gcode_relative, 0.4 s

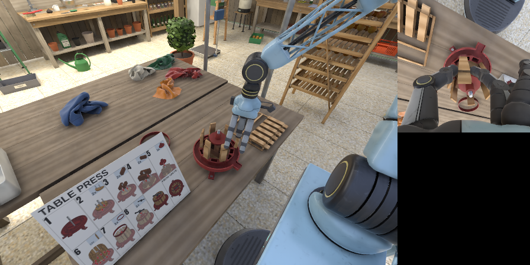R 447 -188 204, -1 3 -100, -31 95 3, 25, tips 0 -25 176, 30 120 160, 0 24 178, -30 120 161. Camera 219 372 744, 46 -55 -70, -76 -65 2

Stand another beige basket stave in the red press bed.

G91 G1 X6.9 Y13.8 Z-18.6 A0.3 B0.0 C8.1 S22.2
